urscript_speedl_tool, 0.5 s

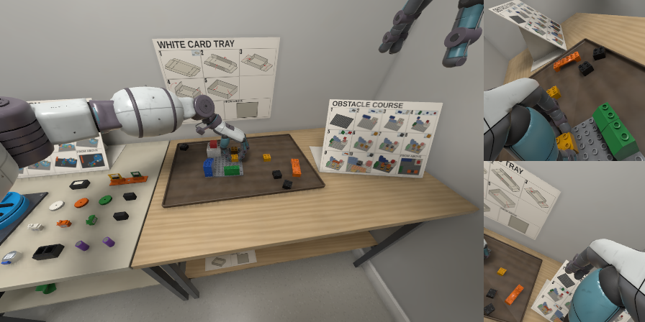R 310 37 346, 0 100 0, 3 0 100, 119, tips 21 -14 152, 30 130 154, 6 130 155. L -31 464 562, 2 100 -1, -99 2 -11, 26, tips 22 -34 153, 30 -80 154, 6 -81 154. Base. Head 2 41. Camera 504, 0 66 75, 100 0 0

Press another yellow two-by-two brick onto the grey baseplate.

speedl(in_tool([0.000, 0.000, 0.000, 0.00, 0.00, 0.00]), a=5) # right
rq_move(0) # right
set_thumb([0.000, 0.000, 0.000]) # right
set_index([0.000, 0.000, 0.000]) # right
set_middle([0.000, 0.000, 0.000]) # right
speedl(in_tool([-0.001, -0.004, 0.009, 0.00, 0.00, 0.00]), a=5) # left
rq_move(232) # left
set_thumb([0.000, 0.000, 0.000]) # left
set_index([0.000, 0.000, 0.000]) # left
set_middle([0.000, 0.000, 0.000]) # left
set_base([0.000, 0.000, 0.000])
set_head([0.00, 0.00])
